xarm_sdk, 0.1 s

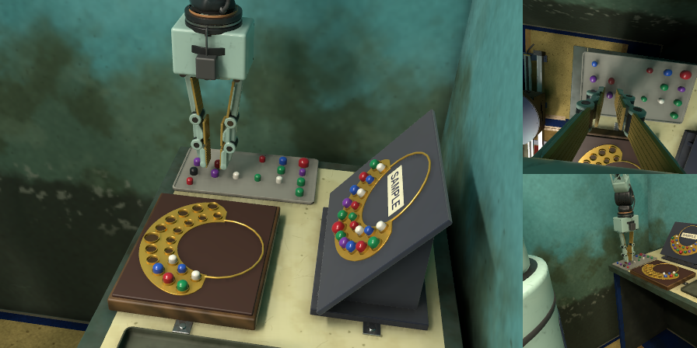R 725 462 50, 0 0 -100, 100 0 0, 22. Camera 933 -467 639, -11 83 -55, 99 15 3
arm.set_servo_cartesian([725.0, 461.5, 49.6, 179.9, 0.2, 90.0])
arm.set_gripper_position(109)

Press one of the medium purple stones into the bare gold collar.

arm.set_servo_cartesian([725.9, 461.5, 40.1, 179.9, 0.1, 90.0])
arm.set_gripper_position(111)
